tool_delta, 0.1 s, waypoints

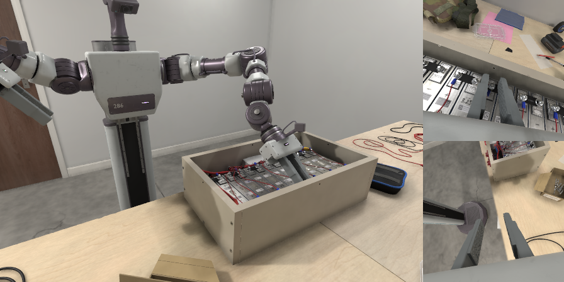R -362 143 490, 51 81 29, 49 0 -87, 40. L 240 330 506, 45 62 -64, -82 0 -57, 20. Camera 443, 0 38 93, 100 1 0

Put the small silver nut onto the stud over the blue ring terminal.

R502500502500499501500 L502500497499500501501
